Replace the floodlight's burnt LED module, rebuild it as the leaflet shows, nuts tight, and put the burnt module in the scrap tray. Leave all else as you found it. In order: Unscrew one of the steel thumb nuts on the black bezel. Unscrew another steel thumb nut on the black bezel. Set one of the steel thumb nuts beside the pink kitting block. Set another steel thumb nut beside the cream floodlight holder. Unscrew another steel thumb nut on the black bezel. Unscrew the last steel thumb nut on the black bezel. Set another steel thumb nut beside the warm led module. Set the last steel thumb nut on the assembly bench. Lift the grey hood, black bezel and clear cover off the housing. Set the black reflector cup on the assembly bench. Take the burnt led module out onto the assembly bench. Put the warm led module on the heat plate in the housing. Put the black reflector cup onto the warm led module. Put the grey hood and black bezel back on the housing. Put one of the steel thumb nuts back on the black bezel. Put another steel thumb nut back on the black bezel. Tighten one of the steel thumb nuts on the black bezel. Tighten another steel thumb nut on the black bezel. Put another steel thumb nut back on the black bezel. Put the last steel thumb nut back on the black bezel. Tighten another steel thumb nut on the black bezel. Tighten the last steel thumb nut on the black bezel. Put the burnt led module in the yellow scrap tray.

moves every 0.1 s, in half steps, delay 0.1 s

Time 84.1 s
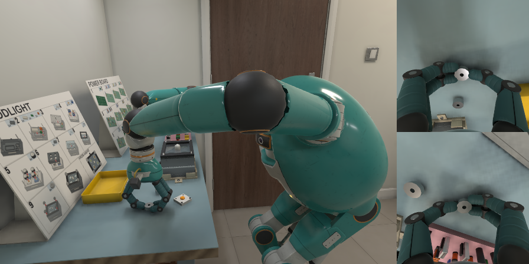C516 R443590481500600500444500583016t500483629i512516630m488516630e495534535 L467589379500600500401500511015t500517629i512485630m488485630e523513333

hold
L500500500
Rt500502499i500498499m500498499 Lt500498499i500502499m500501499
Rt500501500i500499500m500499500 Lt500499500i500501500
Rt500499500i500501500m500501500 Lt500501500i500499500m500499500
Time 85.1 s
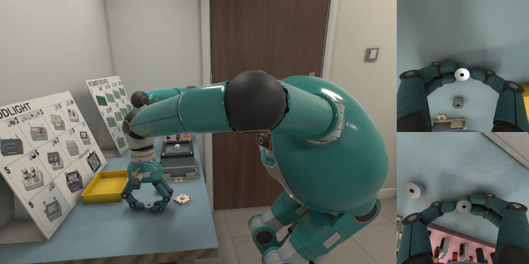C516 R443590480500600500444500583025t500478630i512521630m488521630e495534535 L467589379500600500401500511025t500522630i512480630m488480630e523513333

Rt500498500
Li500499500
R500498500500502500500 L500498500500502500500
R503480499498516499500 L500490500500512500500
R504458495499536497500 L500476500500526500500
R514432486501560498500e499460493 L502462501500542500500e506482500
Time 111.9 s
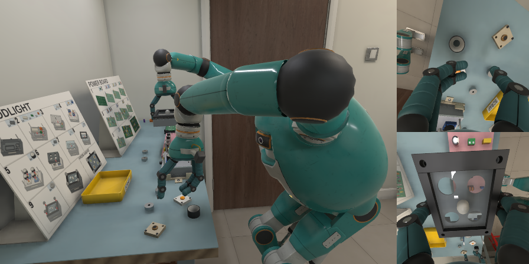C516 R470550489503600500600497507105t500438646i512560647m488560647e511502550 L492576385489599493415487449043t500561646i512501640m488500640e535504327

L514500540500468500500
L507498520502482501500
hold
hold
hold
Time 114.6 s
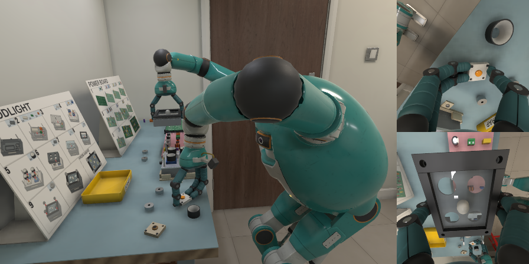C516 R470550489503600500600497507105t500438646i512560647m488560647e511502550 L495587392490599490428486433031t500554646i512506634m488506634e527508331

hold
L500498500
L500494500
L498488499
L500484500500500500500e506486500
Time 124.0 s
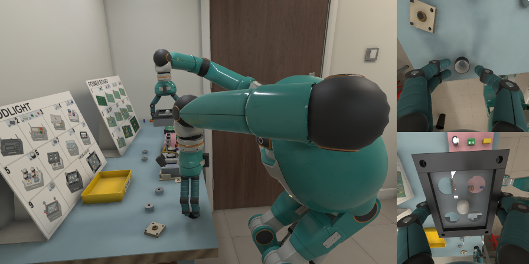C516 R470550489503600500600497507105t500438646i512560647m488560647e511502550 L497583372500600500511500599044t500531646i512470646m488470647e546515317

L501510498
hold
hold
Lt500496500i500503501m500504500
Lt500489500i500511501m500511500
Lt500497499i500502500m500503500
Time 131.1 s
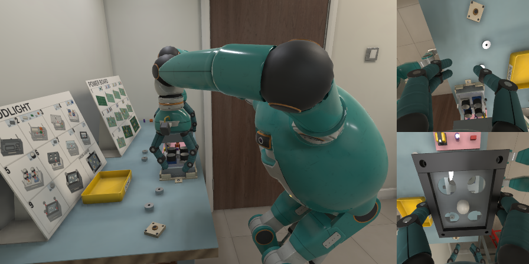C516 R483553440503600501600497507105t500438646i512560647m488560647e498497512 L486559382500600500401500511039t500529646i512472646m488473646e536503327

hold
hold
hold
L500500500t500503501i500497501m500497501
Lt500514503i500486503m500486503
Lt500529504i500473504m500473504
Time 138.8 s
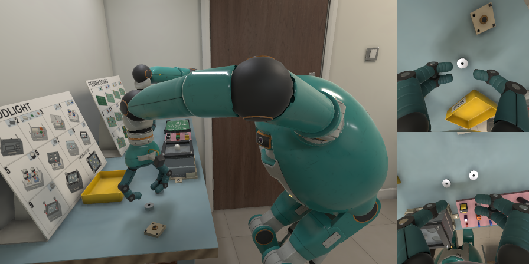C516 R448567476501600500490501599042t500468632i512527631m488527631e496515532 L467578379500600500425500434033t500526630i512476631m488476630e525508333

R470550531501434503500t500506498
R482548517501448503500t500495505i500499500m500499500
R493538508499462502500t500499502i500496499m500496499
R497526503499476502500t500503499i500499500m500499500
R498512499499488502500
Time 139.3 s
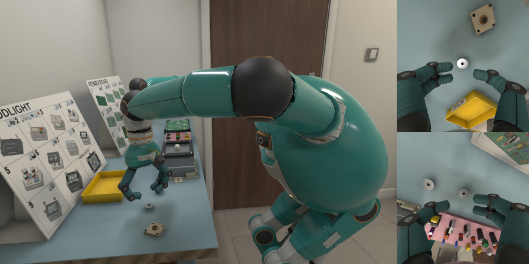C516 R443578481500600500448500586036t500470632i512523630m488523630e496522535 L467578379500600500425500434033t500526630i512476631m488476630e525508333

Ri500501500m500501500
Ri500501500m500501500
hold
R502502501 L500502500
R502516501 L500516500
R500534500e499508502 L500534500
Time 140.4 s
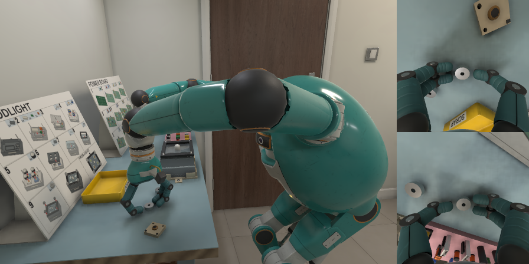C516 R443590481500600499447500585032t500475629i512524630m488524631e495527535 L467589379500600500425500434033t500526630i512476631m488476630e523512333

hold
hold
Rt500505500i500495500m500495500 Lt500495500i500505500m500505500
hold
Ri500495500 Li500505500
Rt500503500i500495500m500495500 Lt500497500i500505500m500505500
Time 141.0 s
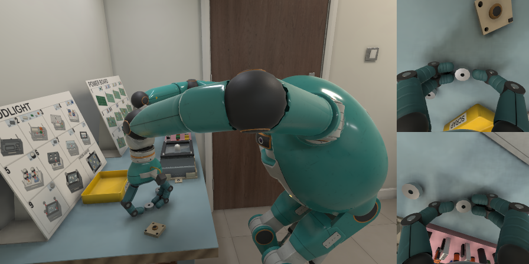C516 R443590481500600499447500585025t500479629i512520630m488520630e495527535 L467589379500600500425500434026t500522629i512480630m488479630e523512333

Rt500502500i500495500m500495500 Li500505500m500505500
Rt500502500 Lt500498500
Rt500503500 Lt500497500
Rt500500499i500499499 Lt500496500
Rt500502498i500497499m500498499 Lt500500499
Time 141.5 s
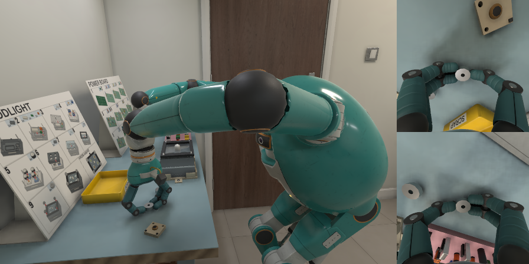C516 R443590481500600499447500585018t500481630i512516631m488516630e495527535 L467589379500600500425500434017t500519629i512484630m488484630e523512333

Rt500505497i500495498m500496498 Lt500497498i500504498m500504498
Rt500506497i500495498 Lt500494496i500507497m500507497
Rt500506498i500494498m500495498 Lt500492496i500508496
L498498499t500491496m500507497
R500496500 L498494499t500492497i500507498
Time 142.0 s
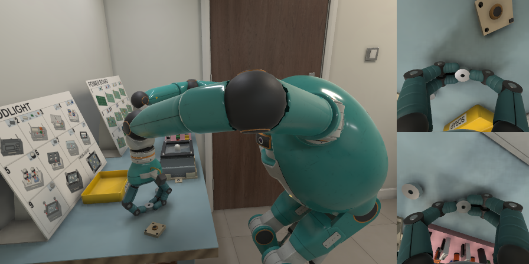C516 R443590481500600499447500585015t500482629i512515630m488514630e495527535 L467589379500600500425500434014t500518628i512487629m488486629e523512333

R500490500500498500500m500496499 L500488500500498500500t500493498i500506498m500506498
R500482500502492501500t500504498i500496498m500497499 L502480501500496500500t500495498m500505498
R501476498502482501500t500503499i500497499 L503468503500492500500t500496498i500504498m500504499
R503468497500472500500 L503456508500488500500t500497499i500503499m500503499
R507458494500456500500t500502499m500498499 L508442516500480500500t500498499i500502499m500502499e508470506
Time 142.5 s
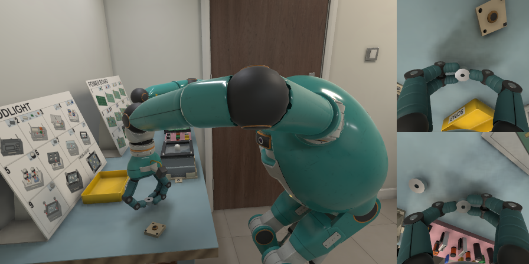C516 R444585480500600500436500577015t500482629i512515631m488514630e496524535 L468582380500600500429500430014t500518629i512486630m488486630e524510333

R510446491500442500500i500498499 L517434527500474500500t500499499m500502499
R518436483500426500500t500501500m500499500 L525430540500472500500t500499499i500501499
R528432475501414498500 L534434555500470500500t500499500m500501500
R539436464501406498500e503468488 L541444569500468500500
R549442453500400500500t500503499 L546456577500466500500t500498499
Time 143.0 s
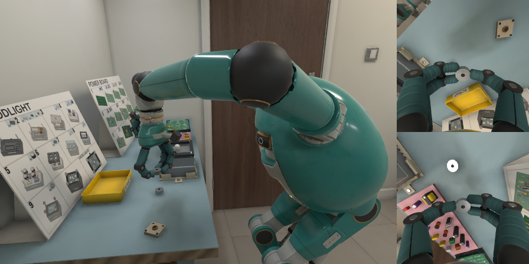C516 R450569475500600500401500517016t500481630i512515631m488514631e496518533 L475565392499600500450500413016t500519630i512486630m488486631e525501337

R557452446500400500500 L549468581501466498500t500497499m500502499
R560466444500402500500t500502499 L551478581501466498500
R557478446500410500500 L549484581501468498500e486466544
R552488452500422500500 L546490577501470498500i500502499
R543492459501436498500 L541494569500474500500
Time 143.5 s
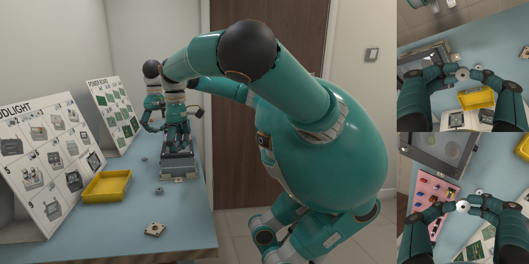C516 R465560460500600500423500436016t500481630i512515631m488514631e495515528 L489559414500600500478500402015t500519629i512486630m488486631e522492348

R533496468501450498500 L534498555500478500500
R522500477500464500500e498494488 L525498538501484498500
R514500486500478500500 L516500524501490498500
R509498493500488500500 L507500514
R503500497
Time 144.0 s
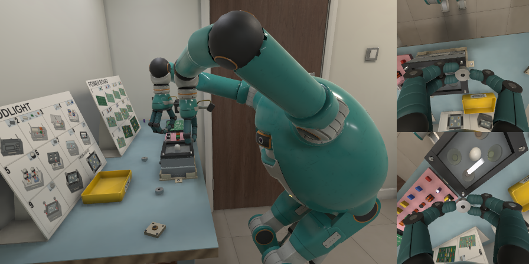C516 R471559455500600500447500415016t500481630i512515631m488514631e494514525 L495559424500600500491500400015t500519629i512486630m488486631e520489354

hold
hold
hold
R500516500500492500500 L500514500500488500500
R500530500500482500500 L502528501500480500500
R500536500500480500500 L502532501500480500500
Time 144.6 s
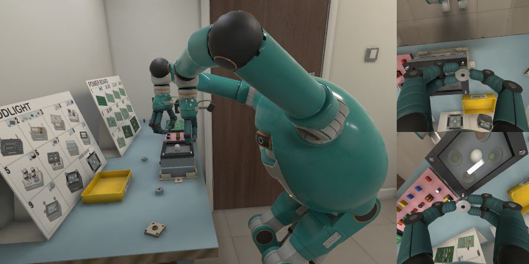C516 R471562455500600500451500413016t500481630i512515631m488514631e494516525 L495561424500600500497500400015t500519629i512486630m488486631e519489355

R500532500500484500500 L502528501500482500500
R500522500500490500500 L502520501
R498514499500500500500 L500512500500500500500
R500506500500524500500 L500506500502522501500
R500502500500548500500 L500502500502548501500
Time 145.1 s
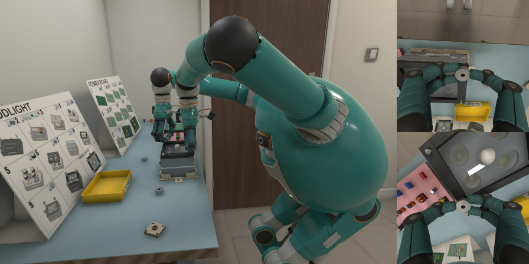C516 R471568455500600500457500410016t500481630i512514630m488514631e493519526 L495566424500600500504500400015t500519629i512486630m488486631e518491355

R500502500500580500500t500503499m500498499 L501500498500580500500
R500502500500606500500e504488502 L500500500499606502500t500498499i500501500e493516495
R500502500500616500500 L500500500500616500500
R501500498500616500500 L501500498500618500500
R501502498500616500500 L500500500502616501500e492520493
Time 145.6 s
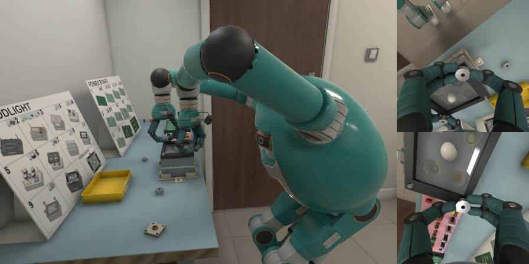C516 R471568455500600500403500475016t500481629i512514630m488514630e494516526 L495567424500600500426500432016t500519629i512486631m488486631e515497353

R500502500500618500500t500503498m500497499 L500500500502616501500i500502500
R500500500499620502500e504482500 L500500500500618500500
R500500500499618502500 L498500499500618500500
R500500500498618499500t500503499 L498500499502618501500e493520497
R501500498498618499500 L500500500502618501500t500499499i500501499
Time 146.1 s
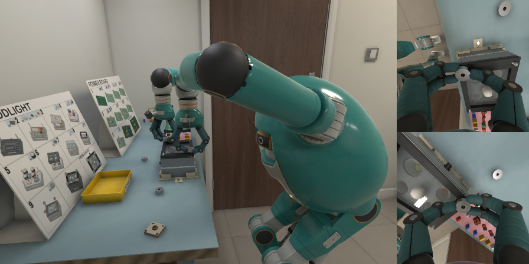C516 R471568455500600500434500575016t500482629i512515630m488514630e495512526 L495567424501600500406501535015t500519629i512486631m488486631e513503352

R500500500500616500500i500497499 L500500500501618503500m500501499
R500500500500618500500e505482498 L500500500501620503500e494516500
R500500500500618500500 L499500502500618500500i500501500
R500500500500620500500 L499500502500618500500t500498499m500502499
R501500498498618499500t500502499i500498499m500498499 L500500500500616500500t500497499i500502500e493518501
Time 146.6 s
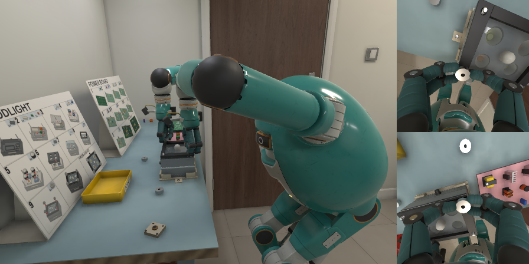C516 R471568455500600500537500593015t500482629i512514630m488514630e496509525 L495567424500600500489500599016t500519629i512486631m488486630e511508351

R501500498498618499500 L500500500502618501500i500502499m500503499
R500500500500618500500e506478496 L499500502502620501500e496516500
R501500498500618500500 L500500500500618500500
R501500498500618500500 L500500500500618500500t500498499m500502499
R500500500500616500500t500503499 L499500502500618500500e495514502
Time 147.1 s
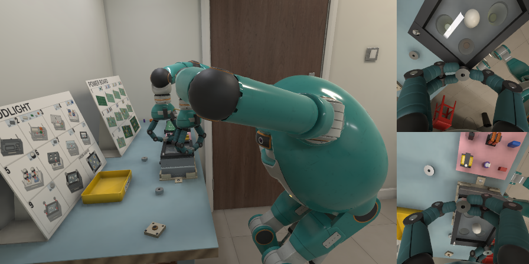C516 R471568455500600500600500508016t500481629i512514630m488514630e498504525 L495567424500600500584500554015t500519629i512486631m488486630e509513351

R501500498500618500500 L500498500502618501500
R501500498498618499500e509474493 L500498500502618501500
R501500498498618499500 L500500500500618500500t500498499
R501500498500616500500 L500500500500616500500i500501500m500501499e495516502
R501500498500604500500 L500500500500604500500
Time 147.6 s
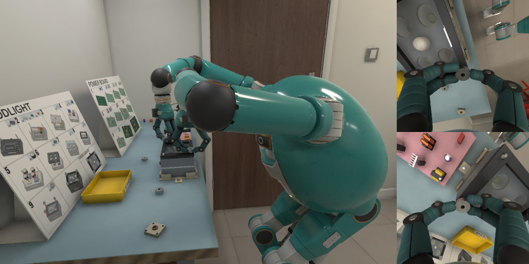C516 R471568455500600500553500415016t500481630i512514630m488514630e500498523 L495567424500600500586500449016t500519629i512486631m488486630e508518351

R501500498500586500500 L500498500500586500500
R501500498500550500500 L500500500500550500500
L500500500
hold
hold
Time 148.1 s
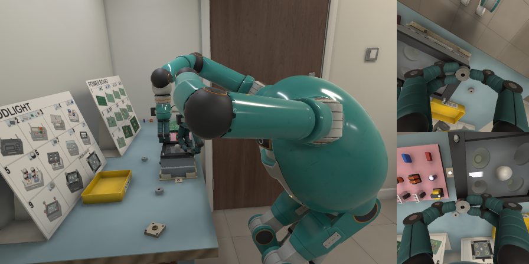C516 R471568455500600500503500400016t500481630i512514630m488514630e500497523 L495567424500600500550500414016t500519630i512486631m488486630e508520351

Rt500502499i500499500m500499499 Lt500499500i500501500m500501500
R501500498500494500500t500500501i500499500m500499500 L500500500500496500500t500499500i500501500m500501500
R500500500500486500500t500498500i500502500m500502500 L500500500500488500500t500502500i500498500m500498500
R500500500500472500500t500497500i500503500m500503500 L500500500500474500500t500503500i500497500m500497500
R500500500500438500500t500496499i500505500m500505500 L500500500500440500500t500504500i500495500m500495500e504484502
R498500499500404500500 L500500500500406500500
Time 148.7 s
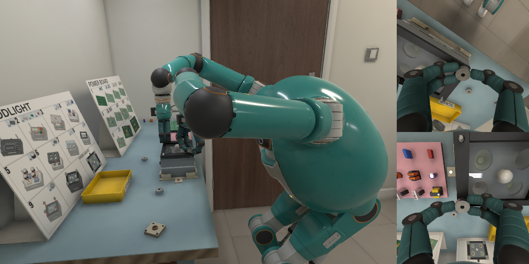C516 R471568455500600500520500402020t500478630i512516630m488515630e500498523 L495567424500600500564500423020t500521630i512484631m488484631e508518351

R499500502500388500500 L500500500500390500500t500501500i500496500m500497500
R500500500500384500500t500501500i500502500m500503500e494516504 L500500500498386499500t500499500m500498500e503482499
R500500500502384501500 L500500500498386499500
R500500500502384501500t500502500 L500500500500386500500
R500502500500386500500i500501500 L500500500500386500500e508478497
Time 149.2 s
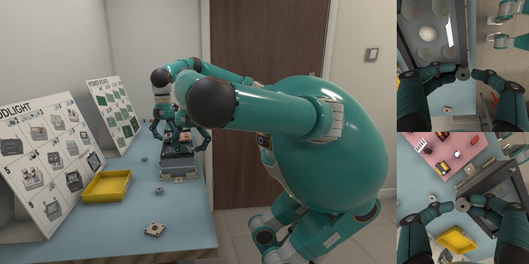C516 R471568455500600500595500469026t500477629i512520630m488520630e498503524 L495567424500600499599500515025t500522630i512480631m488480631e509514351

R500500500500384500500t500501500 L500500500500386500500
R499500502500384500500e496512500 L500498500500386500500
R500500500500386500500 L500500500500388500500
R500500500500384500500 L500500500500386500500
R500500500499384502500 L500500500500386500500e506482500
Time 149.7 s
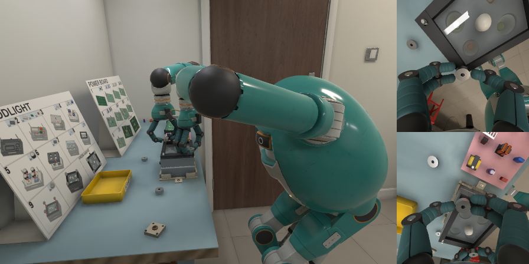C516 R471568455501600500572500569025t500478629i512520630m488521630e496508525 L495567424500600500535500594025t500522630i512480631m488480631e511509351

R500500500499386502500 L500500500498388499500
R500500500502384501500 L500500500498386499500e507476505
R500500500502384501500 L500500500500388500500
R500500500500384500500e497510501 L501500498500386500500
R500500500500384500500 L500500500500386500500
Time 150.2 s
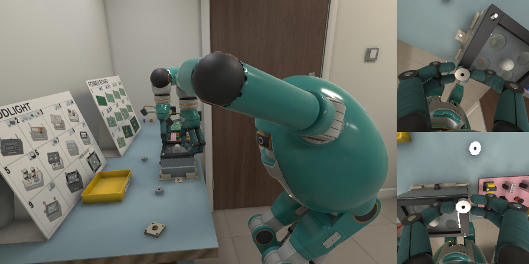C516 R471568455500600500472500596025t500478629i512520630m488521630e495512526 L495567424500600500435500576025t500522630i512480631m488480631e512504352

R500500500500386500500 L500500500500386500500e509476504
R500500500500386500500 L500500500500386500500
R500500500500384500500 L500498500500386500500
R500502500500384500500e497512501 L500500500500386500500
R500500500500384500500 L500500500501388498500
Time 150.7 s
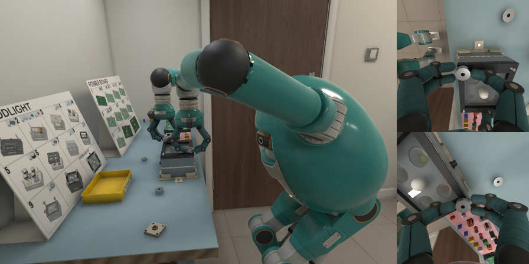C516 R471568455500600500402500521025t500478629i512520630m488521630e494516526 L495566424500600500402500479025t500522630i512480631m488480631e515498353

R500498500500384500500 L500500500501388498500e510476506
R500500500500384500500 L500500500498386499500
R500500500502384501500e498508499 L500500500498386499500
R500500500502394501500 L500500500500394500500
R501500498500434500500 L500498500500434500500
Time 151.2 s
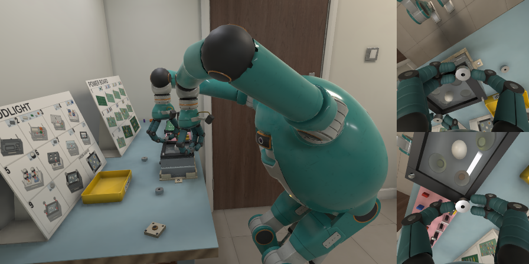C516 R471568455500600500435500424025t500478629i512520630m488521630e493518525 L495567424500600500470500405025t500522630i512480631m488480631e517492354

R500500500500476500500 L500500500500476500500
hold
R500500500500500500500
Rt500504500i500496500m500496500 Lt500495500i500505500m500504500
Rt500505500i500495500m500495500 L500500500500502500500t500497499i500502499m500501499
